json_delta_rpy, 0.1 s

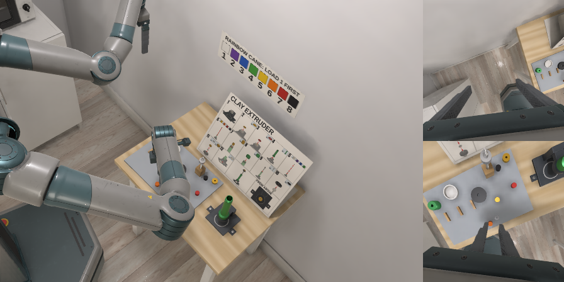R 536 -191 92, 0 -1 -100, -32 -95 1, 30. L 675 308 310, 0 0 -100, 0 -100 0, 128. Base. Camera 146 -857 1434, 39 44 -81, 85 -51 13

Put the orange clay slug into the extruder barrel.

{"right": {"position": {"x": -1.1, "y": 2.0, "z": -9.1}}}
